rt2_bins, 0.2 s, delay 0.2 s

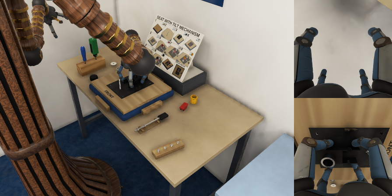R 547 61 888, -2 0 -100, -71 70 2, 92, tips 0 -55 178, 52 -2 178, -2 57 178, -56 2 178. L 362 774 1087, 35 66 -67, -17 -65 -74, 195, tips 0 110 179, 110 0 179, 0 -110 179, -110 0 179. Base. Camera -158 -1012 1772, 47 62 -62, 79 -61 -2

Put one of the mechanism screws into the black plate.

0 128 128 128 128 128 128 132 128 128 128 128 128 128 128 128 128 128 128 128 128 128 128 128 128 128 0 128 128 128 128 128 128 128 128 128 128 128 128 128 128 128
